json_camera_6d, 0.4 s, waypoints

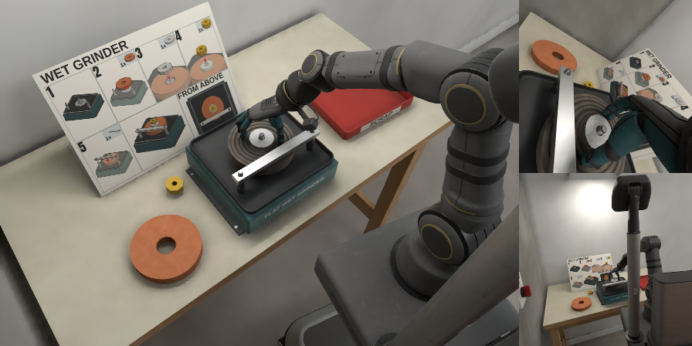R 5 -80 977, -2 58 81, -99 -12 6, 66, tips 13 0 105, 20 78 105, 5 79 105. Base. Camera 881, 2 -58 -81
{"arm": {"position": [0.005, -0.080, 0.977], "rotation": [-0.128, 0.804, -0.580, -0.992, -0.116, 0.058], "gripper": 0.066, "thumb": [0.013, 0.000, 0.105], "index": [0.020, 0.078, 0.105], "middle": [0.005, 0.079, 0.105]}, "base": [0.000, 0.000, 0.000]}

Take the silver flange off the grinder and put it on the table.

{"arm": {"position": [0.005, -0.078, 0.980], "rotation": [-0.127, 0.804, -0.580, -0.992, -0.115, 0.058], "gripper": 0.037, "thumb": [0.013, 0.020, 0.103], "index": [0.019, 0.063, 0.105], "middle": [0.005, 0.063, 0.104]}, "base": [0.000, 0.000, 0.000]}
